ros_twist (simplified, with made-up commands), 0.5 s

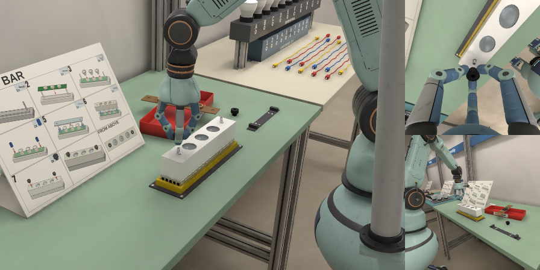R 381 156 135, 1 0 -100, -100 -9 -1, 19, tips 0 -16 146, 15 9 146, -16 9 146. Base. Camera -145 1024 647, 42 -79 -45, -87 -49 5

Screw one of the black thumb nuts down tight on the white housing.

twist: {linear: {x: 0.000, y: -0.007, z: -0.017}, angular: {x: 0.00, y: 0.00, z: 0.00}}
gripper: {position: 0.004}
thumb: {thumb_x: 0.000, thumb_y: 0.000, thumb_z: 0.000}
index: {index_x: 0.000, index_y: 0.000, index_z: 0.000}
middle: {middle_x: 0.000, middle_y: 0.000, middle_z: 0.000}
cmd_vel: {linear: {x: 0.000, y: 0.000}, angular: {z: 0.000}}
